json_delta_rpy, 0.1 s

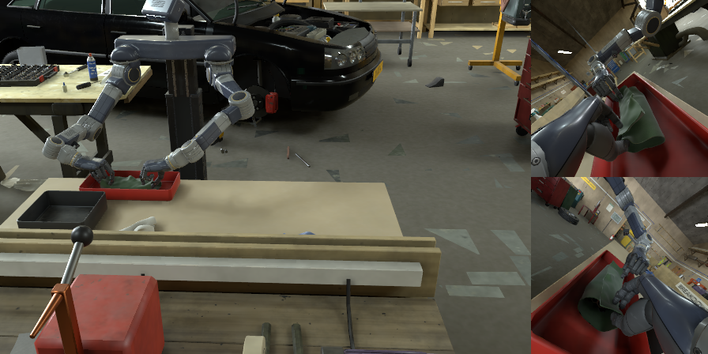R 555 -185 863, 3 38 -92, 0 92 38, 12, tips 15 35 124, 24 62 125, 6 62 125, -10 41 62, -22 40 56. L 563 -21 863, 2 -39 -92, 3 92 -39, 10, tips 15 -29 124, 15 -65 125, 7 -43 74, -10 -40 67, -22 -39 60. Base. Camera 2356 537 1744, -90 -5 -43, -5 100 -1

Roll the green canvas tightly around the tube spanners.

{"right": {"position": {"x": -0.2, "y": -3.7, "z": 1.3}, "rotation": {"roll": -0.2, "pitch": -0.3, "yaw": -0.3}, "grip": 0.13, "ring": {"ring_x": 0.0, "ring_y": -0.1, "ring_z": 1.0}}, "left": {"position": {"x": -1.0, "y": 2.9, "z": 1.3}, "rotation": {"roll": 0.2, "pitch": -0.1, "yaw": 0.3}, "grip": 0.00, "thumb": {"thumb_x": 0.1, "thumb_y": -4.5, "thumb_z": -1.1}, "index": {"index_x": 0.7, "index_y": 4.2, "index_z": -1.1}, "middle": {"middle_x": 0.0, "middle_y": 0.0, "middle_z": -1.0}, "ring": {"ring_x": 0.0, "ring_y": 0.0, "ring_z": -1.0}, "little": {"little_x": 0.5, "little_y": 0.0, "little_z": -1.0}}}
